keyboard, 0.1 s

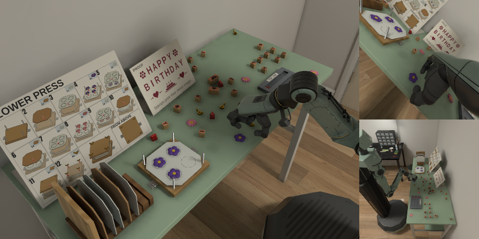R 216 788 766, 1 100 5, -87 -2 49, 27, tips 22 25 129, 22 88 130, 7 53 89, -14 48 80. Base. Camera 823, -1 69 72, 100 1 0

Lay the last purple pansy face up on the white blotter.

> a5 f9 w2
